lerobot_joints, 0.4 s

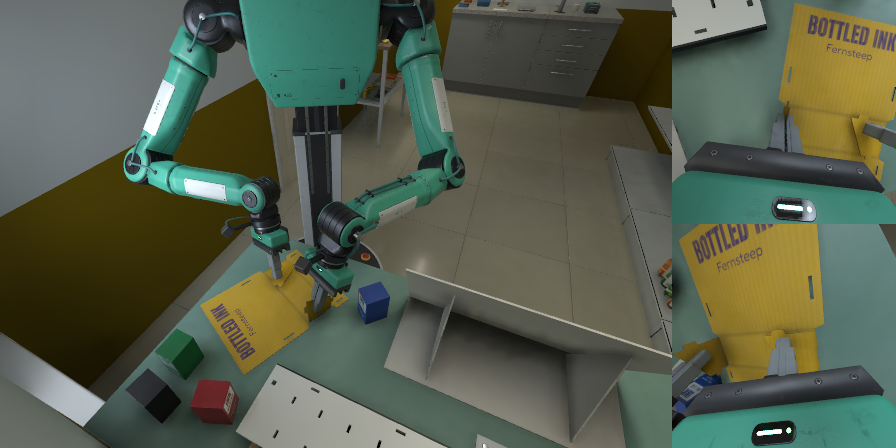R joints 26 35 -59 114 -158 81 118, 491 -126 22, 38 8 -92, -75 -55 -36, 0. L joints 39 12 -54 86 37 -78 -2, 610 -30 47, 23 -29 -93, -81 -59 -1, 1. Torso joints 783. Base. Camera 1039 -9 672, -74 5 -67, 7 100 -1
{"right_j1.pos": 25.7, "right_j2.pos": 34.6, "right_j3.pos": -59.4, "right_j4.pos": 114.1, "right_j5.pos": -158.0, "right_j6.pos": 81.1, "right_j7.pos": 117.9, "right_grip.pos": 0, "left_j1.pos": 38.5, "left_j2.pos": 11.5, "left_j3.pos": -54.1, "left_j4.pos": 85.6, "left_j5.pos": 37.2, "left_j6.pos": -78.3, "left_j7.pos": -2.2, "left_grip.pos": 1, "t1.pos": 782.7, "forward.pos": 0.0, "left.pos": 0.0, "turn_left.pos": 0.0}

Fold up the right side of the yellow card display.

{"right_j1.pos": 33.2, "right_j2.pos": 32.9, "right_j3.pos": -61.6, "right_j4.pos": 118.8, "right_j5.pos": -150.2, "right_j6.pos": 98.5, "right_j7.pos": 120.8, "right_grip.pos": 0, "left_j1.pos": 38.1, "left_j2.pos": 11.6, "left_j3.pos": -54.2, "left_j4.pos": 85.2, "left_j5.pos": 37.2, "left_j6.pos": -77.7, "left_j7.pos": -2.2, "left_grip.pos": 0, "t1.pos": 782.5, "forward.pos": 0.0, "left.pos": 0.0, "turn_left.pos": 0.0}
